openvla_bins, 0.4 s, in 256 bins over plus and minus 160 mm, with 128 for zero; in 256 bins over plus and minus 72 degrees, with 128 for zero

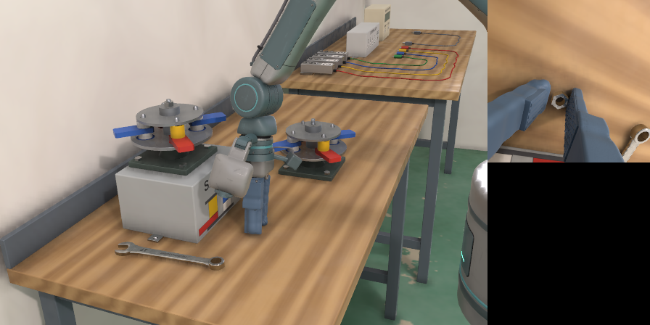R 19 123 1039, -2 98 20, -28 18 -94, 23. Camera 530, -4 -92 -39

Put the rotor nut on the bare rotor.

129 129 129 128 128 128 32
